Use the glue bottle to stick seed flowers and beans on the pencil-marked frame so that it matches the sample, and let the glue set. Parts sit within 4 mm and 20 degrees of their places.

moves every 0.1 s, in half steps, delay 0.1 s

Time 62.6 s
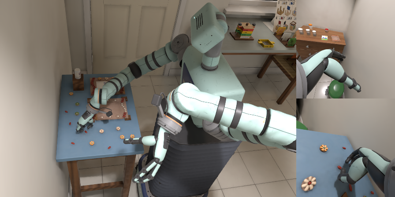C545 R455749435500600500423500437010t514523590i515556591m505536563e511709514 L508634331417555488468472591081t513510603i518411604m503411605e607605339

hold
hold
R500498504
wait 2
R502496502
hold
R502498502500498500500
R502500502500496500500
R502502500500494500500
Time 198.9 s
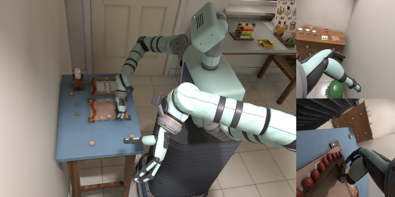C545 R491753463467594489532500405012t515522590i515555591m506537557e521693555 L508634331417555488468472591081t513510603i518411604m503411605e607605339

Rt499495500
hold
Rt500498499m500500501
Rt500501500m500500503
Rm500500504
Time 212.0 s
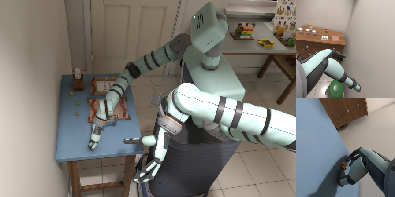C545 R464754418461592501497499400021t513516590i514563591m506537562e508706509 L508634331417555488468472591081t513510603i518411604m503411605e607605339

Rt501505500i501495500
hold
Ri501495500
Rt500502500i500496500
Ri500496500
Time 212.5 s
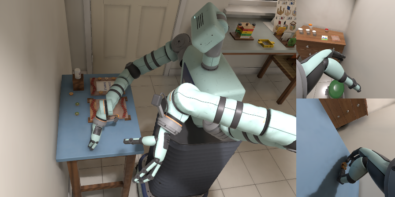C545 R464754418461592500497499400013t514521590i514557591m506537562e508706509 L508634330417555488468472591081t513510603i518411604m503411605e607605339

Rt500502500i500496501
Rt501503500i501496501
Rt501504500i501496500
Rt500500499i500499499
Rt500501499i500498499m500500497
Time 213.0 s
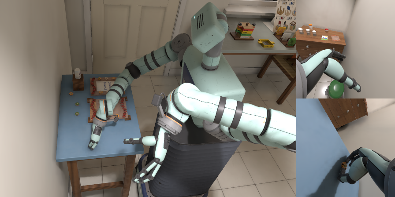C545 R464754418461592500497499400010t514522590i515554591m506537562e508706509 L508634330417555488468472591081t513510603i518411604m503411605e607605339

hold
Rt500503499i500497499
Rm500500497
Rt500502500
Rm500500497
R502492504
R501482506
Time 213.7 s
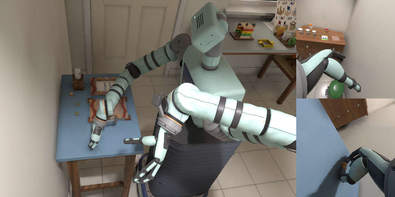C545 R464754418461592501497499400009t514524590i515554591m506537557e508706509 L508634330417555488468472591081t513510603i518411604m503411605e607605339

R501468512500502502500
R503458524t500501499
R503456546500504502500
R502458568500506502500m500500501
R502468584500508500500i500497500
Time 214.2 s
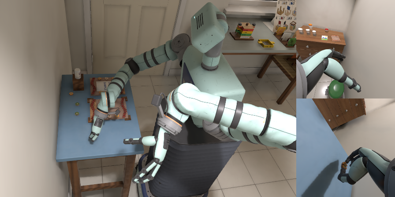C545 R464744428460591502494500400009t514523590i515554591m506537556e507704519 L508634330417555488468472591081t513510603i518411604m503411605e607605339

R501476597500508500500
R502486602500508500500
R504492604500510500500i501497498
R504496604500510500500t500502499i501496498m500500499
R502498604500508500500e541480578
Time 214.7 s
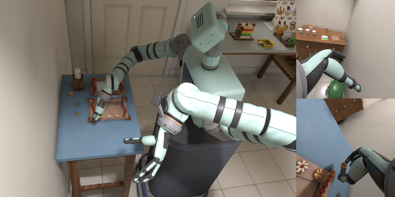C545 R464741453459591505486499401009t514524590i515554591m506537557e512700538 L507634331417555488468472591081t513510603i518411604m503411605e607605339

R502502604502510498500
R502506602502510498500
R503508594500508500500
R502512582500508500500t500501500i500497499
R502516566500506498500i500498499
